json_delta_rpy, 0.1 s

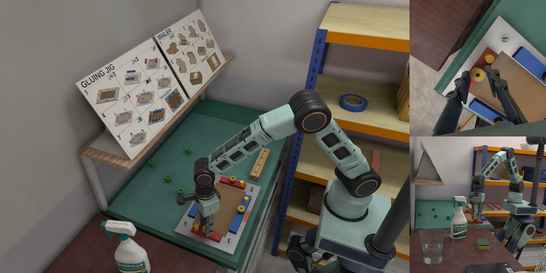R 474 242 82, 1 0 -100, 78 -62 0, 36. Base. Camera 186 829 1010, 34 -71 -62, -91 -41 -3

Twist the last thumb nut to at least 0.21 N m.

{"arm": {"position": {"x": 0.5, "y": -0.2, "z": 0.8}, "rotation": {"roll": 0.2, "pitch": 0.0, "yaw": 11.5}, "grip": 0.31}}
